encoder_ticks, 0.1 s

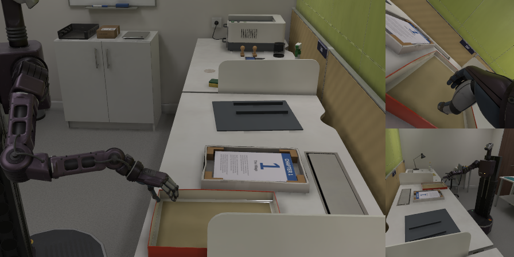R joints -30 53 28 103 29 -40 35, 402 -522 87, 29 -15 -95, 85 -42 32, 42, tips 13 12 105, 18 67 106, 3 67 105, -10 68 102, -23 70 92. Torso joints 642. Base. Camera 97 -1535 812, 33 84 -42, 93 -37 -1
1710,2655,2362,3221,2381,1595,2445,42,13,12,105,18,67,106,3,67,105,-10,68,102,-23,70,92,642,0,0,2048

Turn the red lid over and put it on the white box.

1583,2646,2433,3233,2454,1672,2387,44,13,11,105,18,68,106,3,68,105,-10,68,102,-24,70,92,642,0,0,2048
